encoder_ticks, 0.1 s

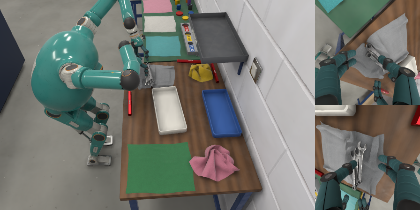R joints 124 57 -77 132 84 -84 -89, 416 -55 50, 30 6 -95, -93 -21 -31, 50, tips 0 -34 145, 12 33 147, -12 34 147. L joints 144 79 -106 137 -91 52 48, 434 106 62, 30 -29 -91, 69 -59 42, 51, tips 0 34 145, 12 -34 147, -12 -34 147. Torso joints 367. Base. Camera 460 -1210 1045, 3 68 -74, 100 -6 -1
3459,2701,1169,3552,3008,1088,1034,50,0,-34,145,12,33,147,-12,34,147,3683,2948,841,3604,1009,2641,2589,51,0,34,145,12,-34,147,-12,-34,147,367,0,0,2048

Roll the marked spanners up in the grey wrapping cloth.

3453,2716,1172,3552,3014,1095,1007,49,0,-32,145,12,32,147,-12,33,147,3660,2975,851,3578,1067,2615,2410,48,0,33,145,12,-33,147,-12,-33,147,367,0,0,2048
